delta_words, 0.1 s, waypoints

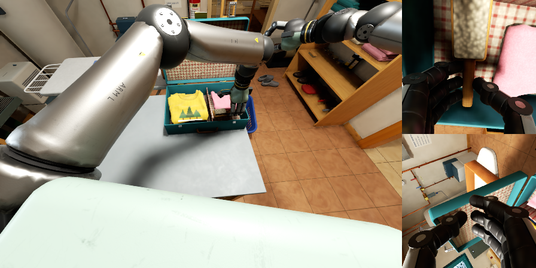R 262 267 616, -54 45 71, 6 86 -50, 4, tips 0 -12 145, 23 10 147, 0 10 147, -23 10 147. L 159 504 450, -1 100 0, -13 -1 99, 11, tips 0 14 144, 23 -16 147, 0 -15 146, -23 -14 146. Base. Head 8 58. Camera 575, 0 85 53, 100 0 0

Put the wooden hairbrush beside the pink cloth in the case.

R down 1 near 1 close 1t500500500i500499499m500499499r500500500 L left 2 down 10 tipaway 0 close 11t500487494i500506498m500506498r500508497 B500499500 E497498
